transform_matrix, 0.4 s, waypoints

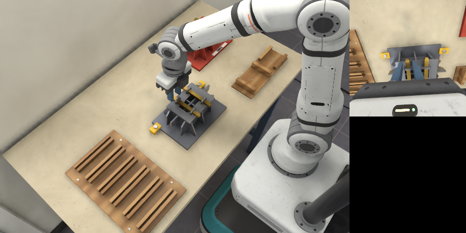R 460 130 114, 0 0 -100, -1 -100 0, 26. Camera 71 586 928, 35 -41 -85, -76 -64 0
matrix: 1.000 -0.009 -0.002 0.460 -0.009 -1.000 -0.002 0.130 -0.002 0.002 -1.000 0.114; gripper: 0.026

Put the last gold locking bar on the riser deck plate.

matrix: 1.000 -0.013 0.001 0.461 -0.013 -1.000 -0.005 0.131 0.001 0.005 -1.000 0.198; gripper: 0.072
